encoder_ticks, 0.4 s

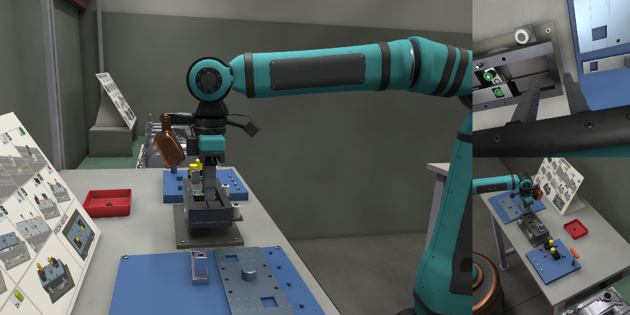R joints -4 -10 106 0 84 -11, 554 30 996, 0 -1 -100, -25 97 -1, 34. Camera 450 753 1241, 7 -97 -23, -100 -8 3
2006,1934,3254,2043,3001,1923,34

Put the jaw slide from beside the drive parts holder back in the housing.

1864,1949,3258,2048,2984,2072,34
